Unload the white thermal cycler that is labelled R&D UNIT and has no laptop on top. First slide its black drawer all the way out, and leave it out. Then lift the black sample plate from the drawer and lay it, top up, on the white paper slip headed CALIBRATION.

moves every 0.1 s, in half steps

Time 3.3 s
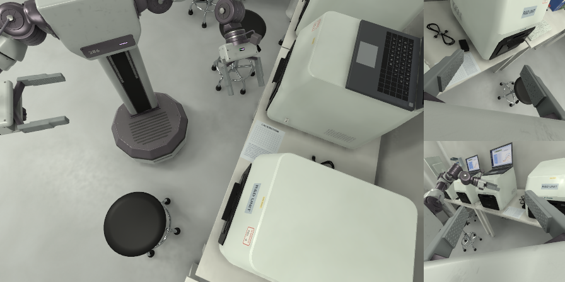C569 R425621322596507527527503404104e315659326 L540661356528556422409488460104e545625467

R499498503 L499498503
R499502503 L499502503
R498510501e502512499 L499510503e500510500
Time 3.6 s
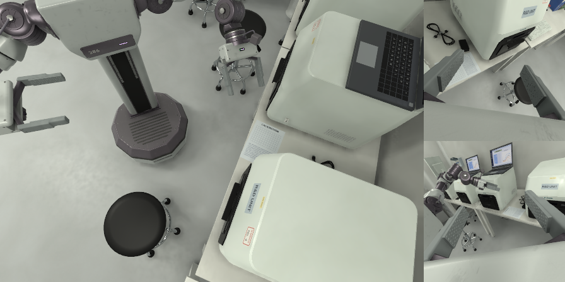C569 R425621322596507527527503404104e315659326 L540661356528556422409488460104e545625467

R496524502e502526499 L499522503e500522500
R496536502e502538499 L499534503e500534500
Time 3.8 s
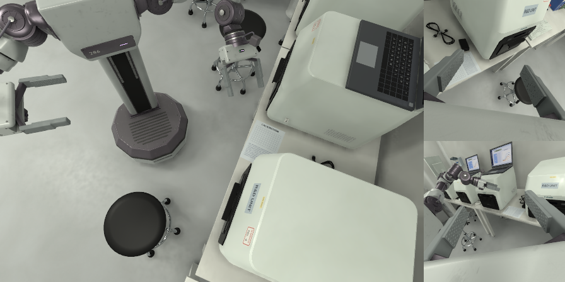C569 R425622322596507527527503404104e315661326 L540663356528556422409488460104e545627467

R499546503e500544500 L499544503e502546499
R499556503e497552504 L499556503e504560498
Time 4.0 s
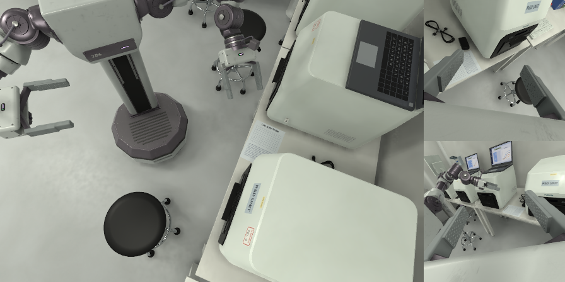C569 R425627322596507527527503404104e315665326 L540668356528556422409488460104e545631467

R499552503e498550501 L499554503e502554499
R498550501e500552500 L499550503e502550499
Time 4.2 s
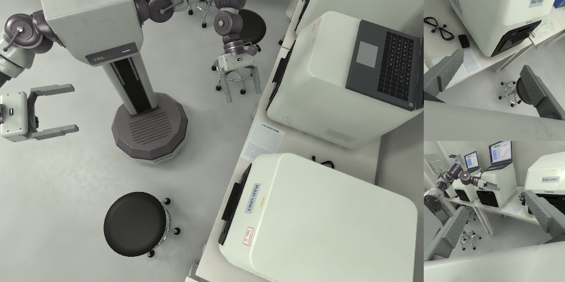C569 R425633322596507527527503404104e314670326 L540674356527556422409488460104e546637467

R498546501e502548499 L497546504e500544500
R496544502e502546499 L497544504e500544500
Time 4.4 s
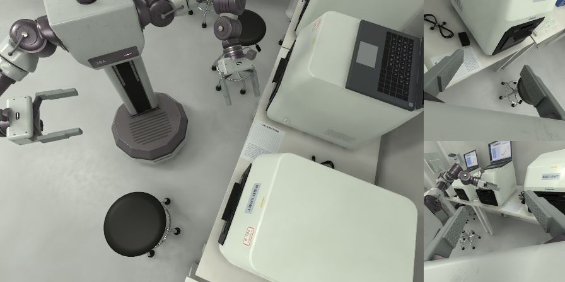C569 R425638322596507527527503404104e314675326 L540678356528556422409488460104e546642467

R497542504e502546499 L499544503e500542500
R499542503e504544498 L499540503e500542500
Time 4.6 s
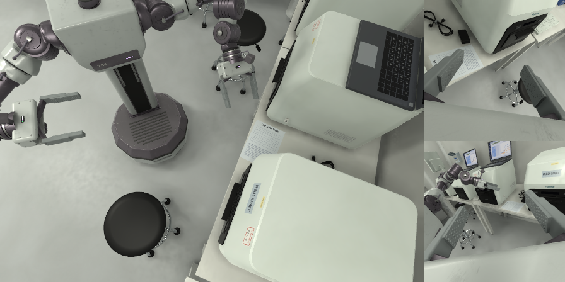C569 R425642322596507527527503404104e314679326 L540683356528556422409488460104e546646467

R499542503e504544498 L499540503e500540500
R498540501e502542499 L499540503e500538500
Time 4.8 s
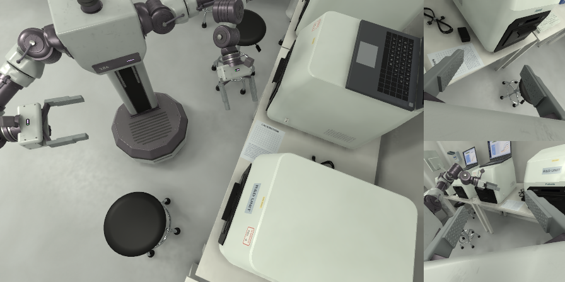C569 R425646322596507527527503404104e314683326 L540687356527556422409488460104e546651467

R498538501e502540499 L499538503e500538500
R498538501e502538499 L499536503e500538500
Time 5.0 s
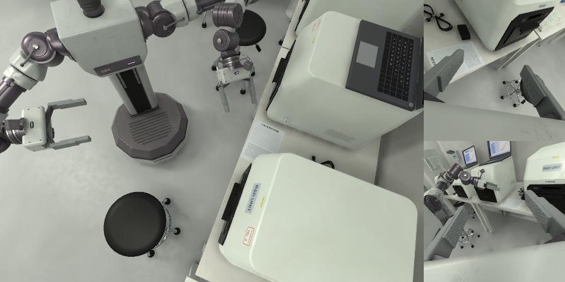C569 R425650322596507527527503404104e314687326 L540691356528556422409488460104e546654467

R499536503e501538497 L499538503e500538500
R499540503e501542497 L499542503e498540501
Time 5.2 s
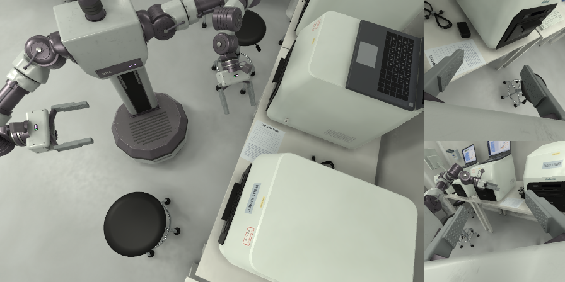C569 R425654322596507527527503404104e314691326 L540694356528556422409488460104e546658467

R499546503e502550499 L499546503e500546500
R498548501e502550499 L499546503e500546500
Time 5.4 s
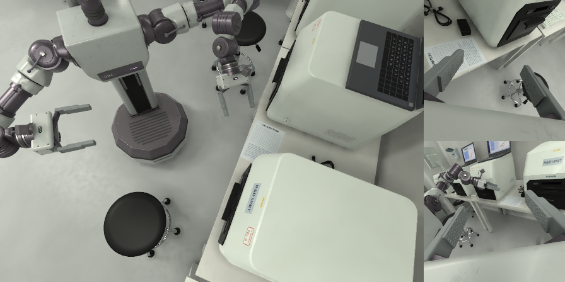C569 R425658322596507527527503404104e314696326 L540699356528556422409488460104e545663467

R498546501e502548499 L499546503e500546500
R496544502e502546499 L499542503e498542501
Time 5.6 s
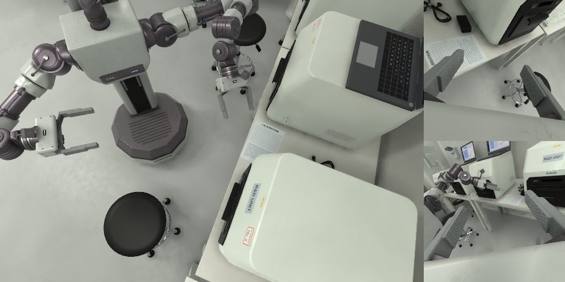C569 R425663321596507527527503404104e314700326 L540704356528556422409488460104e546667467

R497534504e504542495 L499534503e496532502
R499522503e506530495 L499522503e496518502
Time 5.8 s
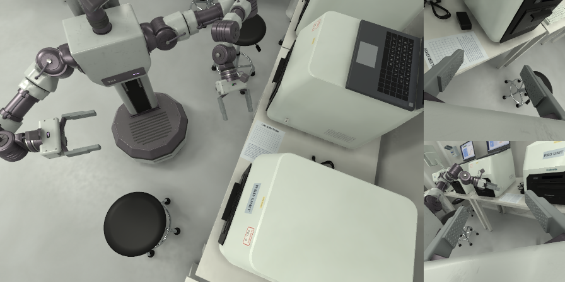C569 R425667322596507527527503404104e314704326 L540707356528556422409488460104e545671467

R499510503 Le498508501
L499500503
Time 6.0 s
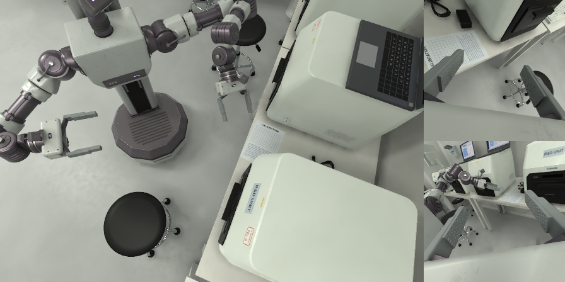C569 R425668322596507527527503404104e315706325 L540709356528556422409488460104e545672467

hold
hold
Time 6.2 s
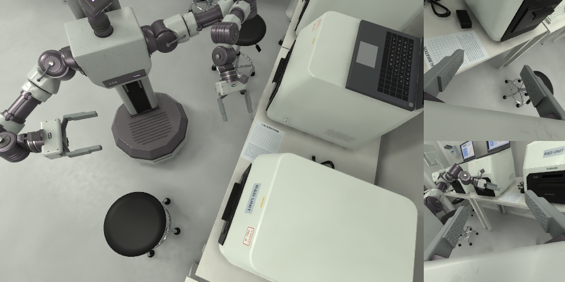C569 R425668322596507527527503404104e315706325 L540709356528556422409488460104e545672467

hold
R512506493506502499493
R530512484513506500486
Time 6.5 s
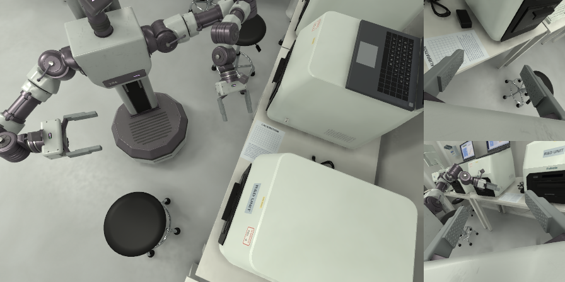C569 R426668321596506527527504404104e315707325 L540709356528556422409488460104e545672467

R558524468527512499500
R584532454536516499483
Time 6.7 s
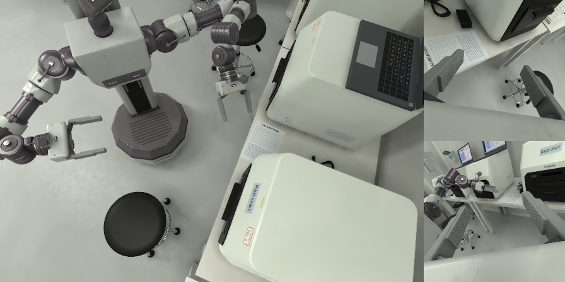C569 R430670319597505524524511403091e319709324 L540709356528556422409488460104e545672467

R603542442546520498500
R613546436551522498492
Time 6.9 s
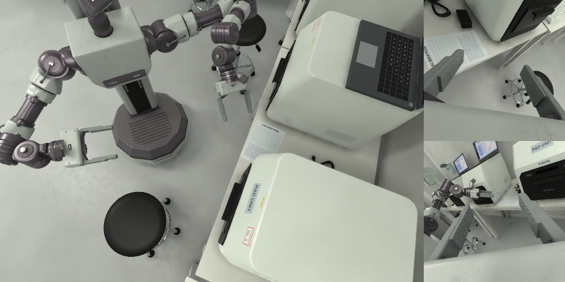C569 R440674313598501519518525405082e326713320 L540709356528556422409488460104e545672467

R616552437554526499500
R618552440554526499488
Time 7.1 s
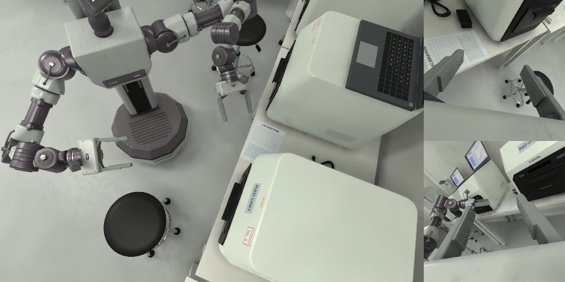C569 R452679307599498511511542410074e335719318 L540709356528556422409488460104e545672467

R619556447556526500500
R622558452560528498488
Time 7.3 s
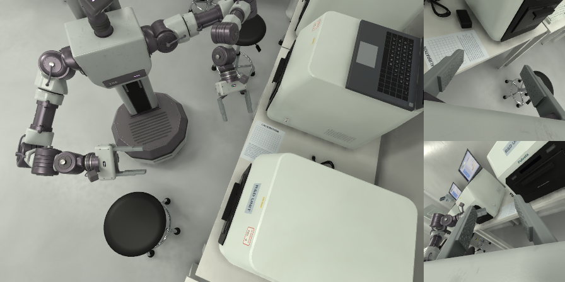C569 R463684301600497503504557418065e345723317 L540709356528556422409488460104e545672467

R622560456561528500500
R621560459560528498489
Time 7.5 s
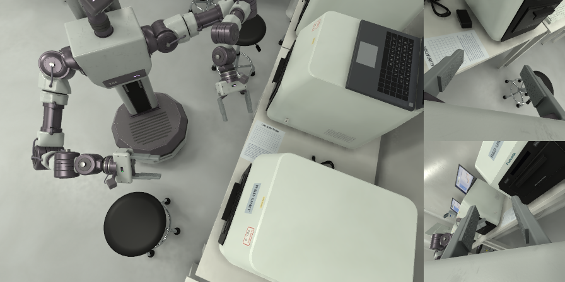C569 R472689298600497496499569428058e356729317 L540709356528556422409488460104e545672467

R620560457560528498500
R620564453561528500489
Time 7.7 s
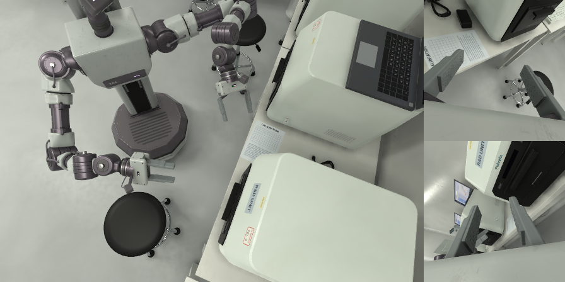C569 R487696293599499485493585447050e367732319 L540709356528556422409488460104e545672467

R620562448561528500500
R615562448558528499495
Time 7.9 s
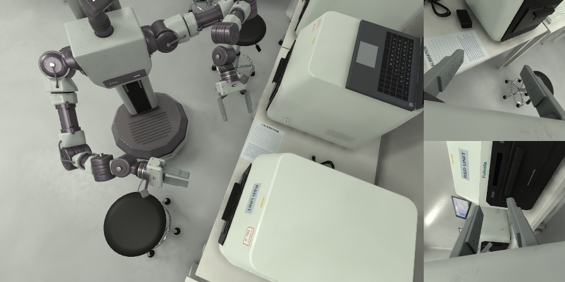C569 R499702288597503476489593466042e379734321 L540709356528556422409488459104e545672467

R609558450554526499500
R598554455549524499500
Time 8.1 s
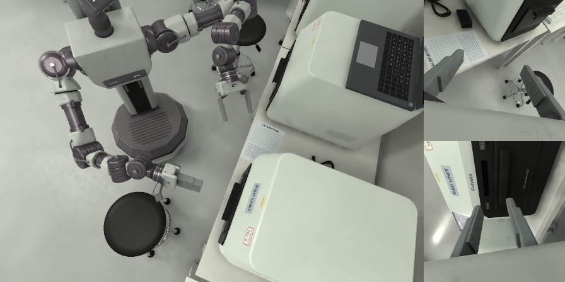C569 R510708283595508469487598485040e390734324 L540709356528556422409488459104e545672467

R574540465538518498500
R547526478524514499500
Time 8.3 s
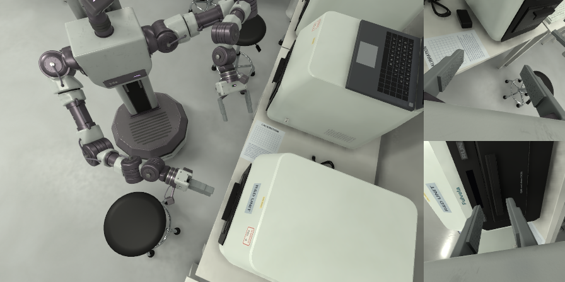C569 R518713280593512465487599499040e399733326 L540709356528556422409488459104e545672467

R520510487513508500500
hold
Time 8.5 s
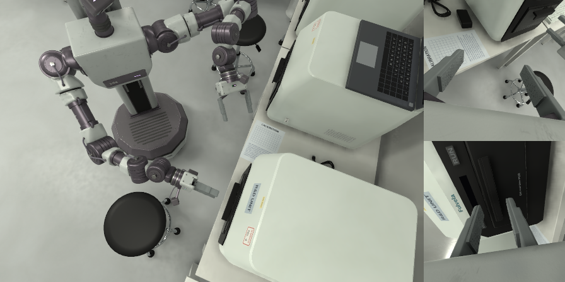C569 R521714278592514463487599505040e402732327 L540709356528556422409488460104e545672467

hold
hold
hold
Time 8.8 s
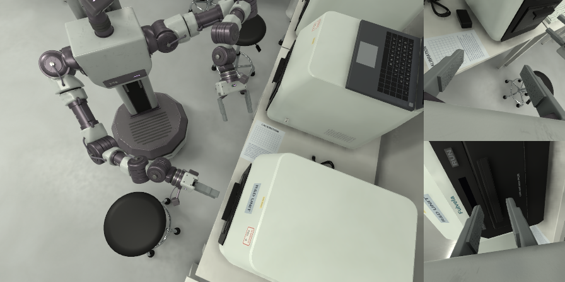C569 R521715278592515463487599506040e402732327 L540709356528556422409488460104e545672467

hold
R496496502
R494494501
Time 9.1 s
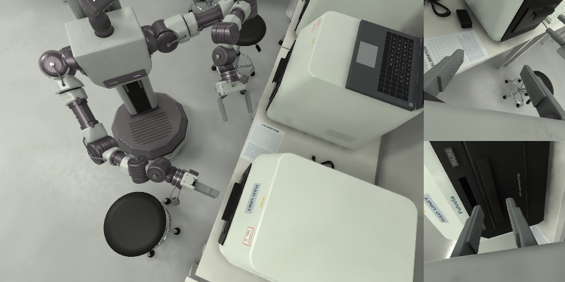C569 R521714278592515463487599506040e402732327 L540709356528556422409488460104e545672467

hold
hold
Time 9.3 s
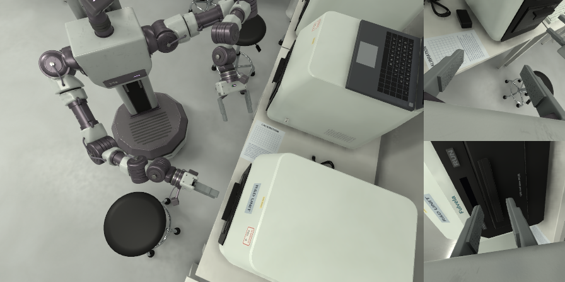C569 R521714278592515463487599506040e402732327 L540709356528556422409488460104e545672467

R498498501
hold
R501498502
R508500498
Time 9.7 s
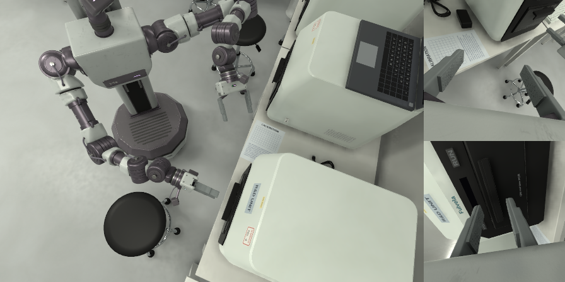C569 R521714278592515463487599506040e402732327 L540709356528556422409488460104e545672467

R520502494
R536504486499500498500
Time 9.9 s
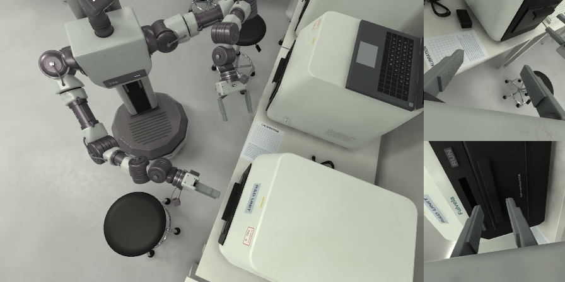C569 R523715277592515463487599506040e404731327 L540709356528556422409488460104e545672467

R550506483
R552506482
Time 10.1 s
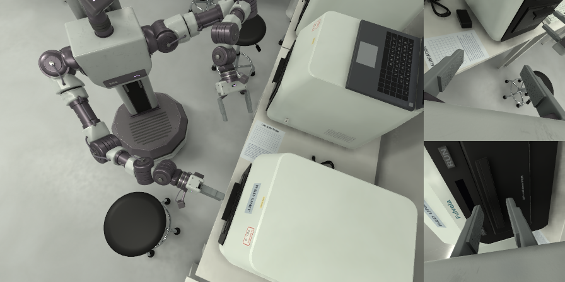C569 R528715276592514463487599505040e408728328 L540709356528556422409488460104e545672467

R544502484
R530500489
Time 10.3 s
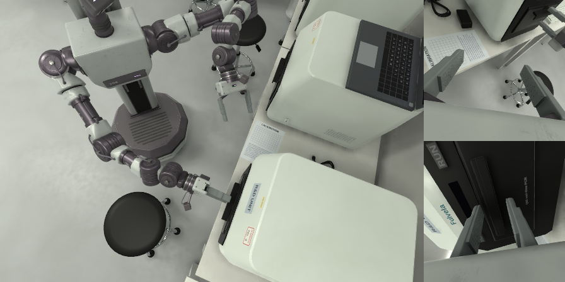C569 R533716274592514463487599505040e412724329 L540709356528556422409488460104e545672467

R517500493
R505498497
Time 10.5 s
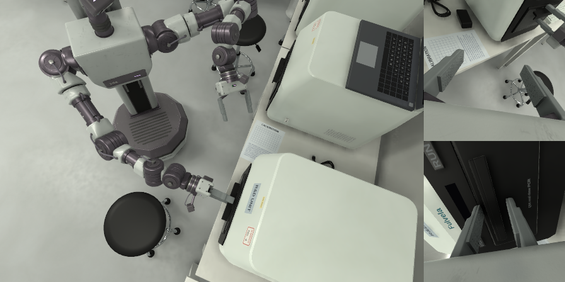C569 R535716273592514463487599505040e415721329 L540709356528556422409488460104e545672467

hold
hold
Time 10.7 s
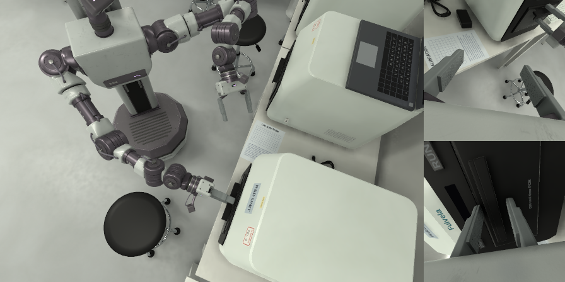C569 R535716273592514463487599505040e415721329 L540709356528556422409488460104e545672467

R498496501498500501460
hold
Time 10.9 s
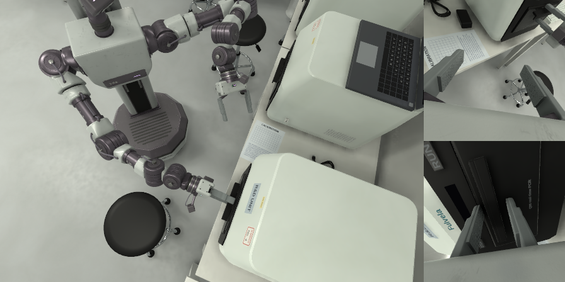C569 R535716273592514463487599505039e415721329 L540709356528556422409488460104e545672467

hold
hold
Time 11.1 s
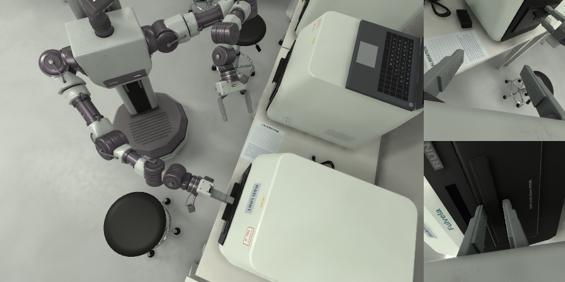C569 R535716273592514463487599505024e415721329 L540709356528556422409488460104e545672467

R496498502
hold
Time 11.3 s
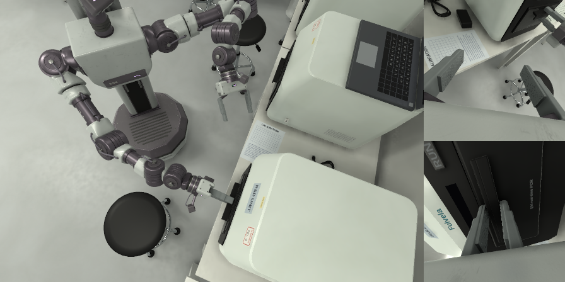C569 R535716273592514463487599505021e415721329 L540709356528556422409488460104e545672467

R496500502500500500500
hold
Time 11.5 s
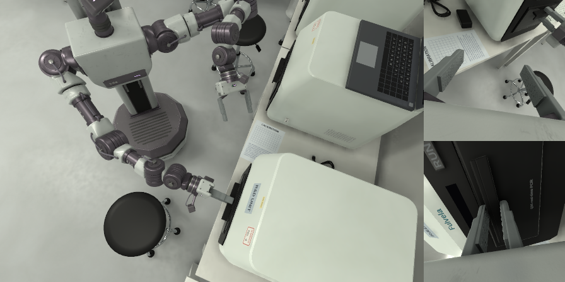C569 R535716273592513463488599505020e415721329 L540709356528556422409488460104e545672467

hold
hold
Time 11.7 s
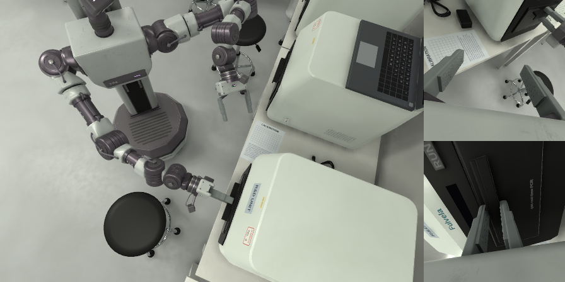C569 R535716273592513463488599505020e415721329 L540709356528556422409488460104e545672467

R491502505
R482502509
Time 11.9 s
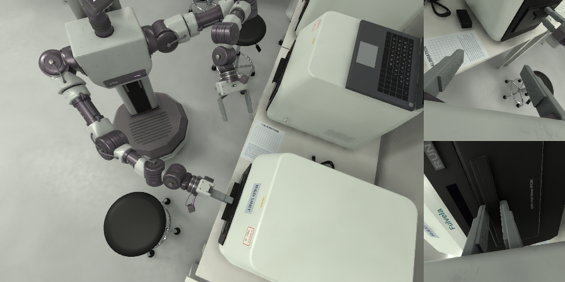C569 R535716273592513463488599505020e415721329 L540709356528556422409488460104e545672467

R464502517
R443502525
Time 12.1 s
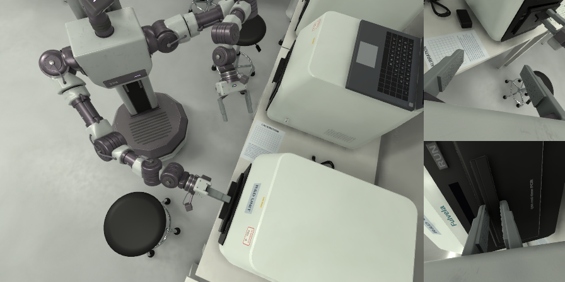C569 R532716274592512462489599505020e412724329 L540709356527556422409488460104e545672467

R425502533
R413502537
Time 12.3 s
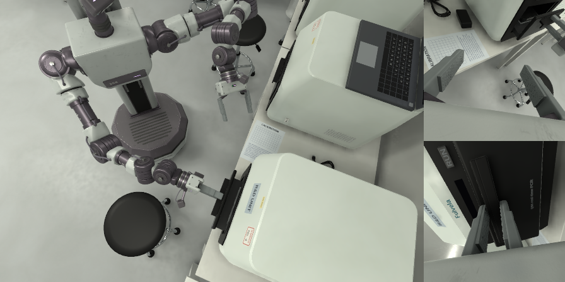C569 R524716277592512462489599505020e406730328 L540709356527556422409488460104e545672467

R408502539e428556500
R404502541e428552501
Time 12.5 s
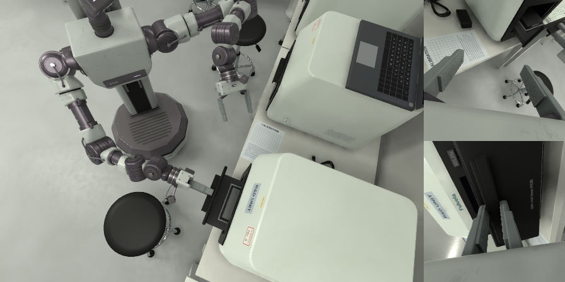C569 R518716280592512462489599505020e399736328 L540709356527556422409488460104e545672467

R406502540
R410502538
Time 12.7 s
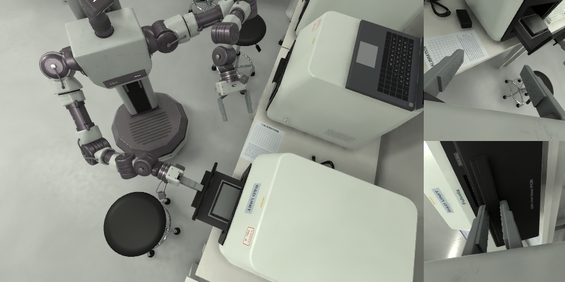C569 R506716284591512461489599505020e392741329 L540709356527556422409488460104e545672467

R419502536
R433502531
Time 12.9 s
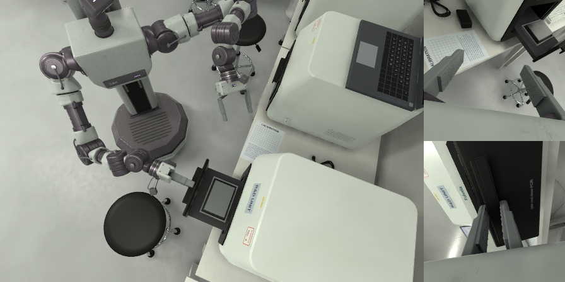C569 R500716287591512461489599505020e385744329 L540709356527556422409488460104e545672467

R451502523
R465502516
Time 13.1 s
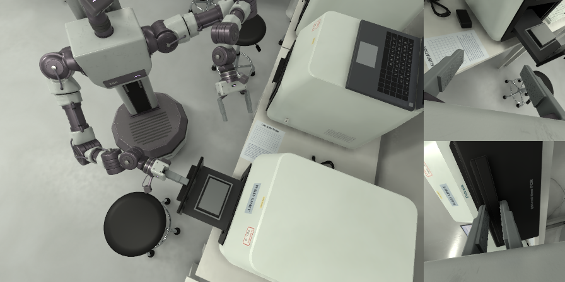C569 R495716289591512461489599505020e381746330 L540709356527556422409488460104e545672467

R479502511
R488502507
